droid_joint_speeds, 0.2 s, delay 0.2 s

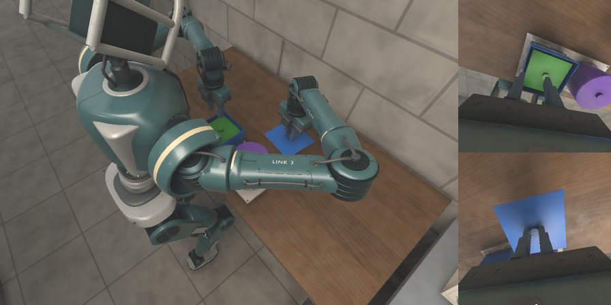R joints 102 50 -106 113 -85 81 67, 422 -207 136, 0 0 -100, -11 -99 0, 17. L joints 88 18 -82 127 -87 97 -65, 274 18 172, 0 0 -100, 11 -99 0, 38. Torso joints 375. Base. Camera -61 -502 811, 34 45 -83, 78 -62 -2

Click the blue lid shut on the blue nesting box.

[0.10, -0.33, 0.14, 0.47, 0.14, -0.02, 0.68, 0.89, -0.07, 0.90, 0.12, 0.22, 0.01, 0.07, -0.68, 0.17, 0.002, 0.000, 0.000, 0.00]
